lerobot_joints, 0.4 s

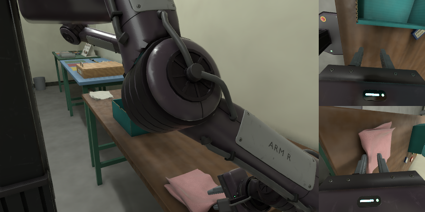R joints 0 30 0 52 -82 -10 51, 312 -255 35, -1 74 -68, -1 68 74, 27. L joints 11 51 -53 116 -60 -57 31, 310 174 133, 18 0 -98, 98 1 18, 42. Torso joints 944. Base. Camera -32 -578 446, 46 83 -33, 88 -48 0
{"right_j1.pos": -0.1, "right_j2.pos": 29.9, "right_j3.pos": 0.1, "right_j4.pos": 52.3, "right_j5.pos": -82.4, "right_j6.pos": -10.1, "right_j7.pos": 51.2, "right_grip.pos": 24, "left_j1.pos": 10.7, "left_j2.pos": 50.6, "left_j3.pos": -52.8, "left_j4.pos": 116.2, "left_j5.pos": -60.3, "left_j6.pos": -57.0, "left_j7.pos": 30.5, "left_grip.pos": 38, "t1.pos": 944.3, "forward.pos": 0.0, "left.pos": 0.0, "turn_left.pos": 0.0}

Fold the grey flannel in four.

{"right_j1.pos": -3.1, "right_j2.pos": 37.0, "right_j3.pos": -4.0, "right_j4.pos": 61.4, "right_j5.pos": -80.8, "right_j6.pos": -4.4, "right_j7.pos": 58.6, "right_grip.pos": 28, "left_j1.pos": 10.7, "left_j2.pos": 50.6, "left_j3.pos": -52.8, "left_j4.pos": 116.2, "left_j5.pos": -60.3, "left_j6.pos": -57.0, "left_j7.pos": 30.5, "left_grip.pos": 38, "t1.pos": 944.3, "forward.pos": 0.0, "left.pos": -0.2, "turn_left.pos": 0.0}
